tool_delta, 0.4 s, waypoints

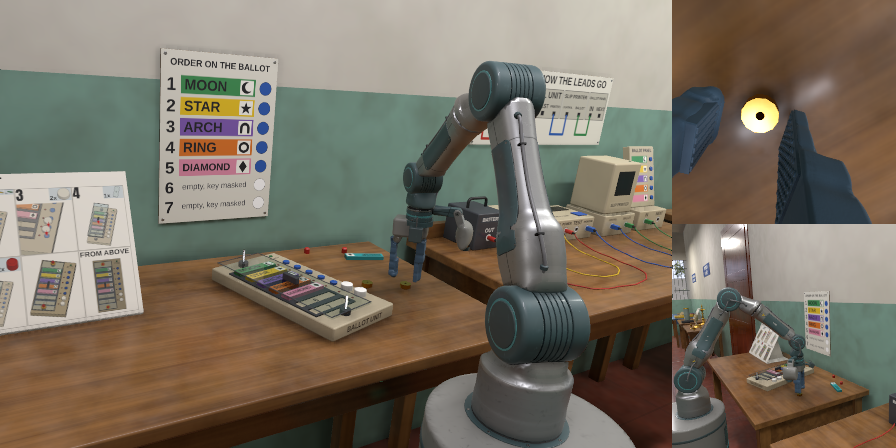R 245 512 1356, 5 100 -1, 96 -5 -27, 41. Base. Camera 551, 3 28 96, 100 -10 0

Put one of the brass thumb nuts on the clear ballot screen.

R499499501 B500500500
